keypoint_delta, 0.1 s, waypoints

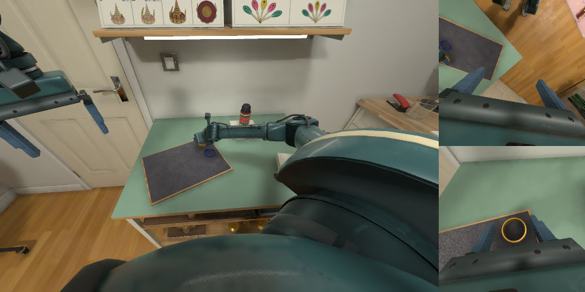R -89 497 600, -33 67 67, 90 0 44, 74. L -317 200 239, 0 100 0, -78 0 -62, 110. Base. Head -38 43. Camera 1350, 0 68 73, 100 0 0

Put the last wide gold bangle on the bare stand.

R500522500500500500500500500 L500500500 B500500500 E505498
